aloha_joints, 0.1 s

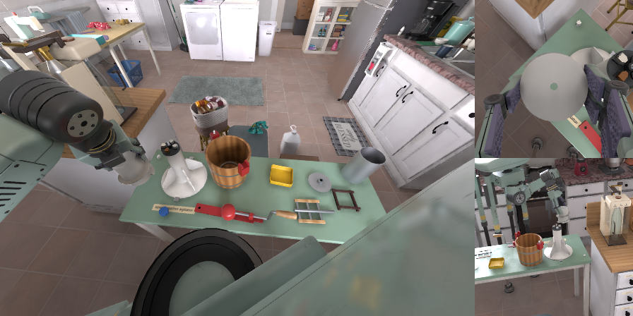R joints -89 98 57 136 85 94 -62, 599 122 884, 46 11 -88, 23 -97 0, 68. Torso joints 496. Base. Camera 224 -34 1220, 56 -28 -78, -45 -90 0
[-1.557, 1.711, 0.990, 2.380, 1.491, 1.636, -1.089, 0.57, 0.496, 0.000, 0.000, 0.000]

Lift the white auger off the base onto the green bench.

[-1.615, 1.644, 1.112, 2.407, 1.627, 1.608, -1.108, 0.49, 0.494, 0.000, 0.000, 0.000]
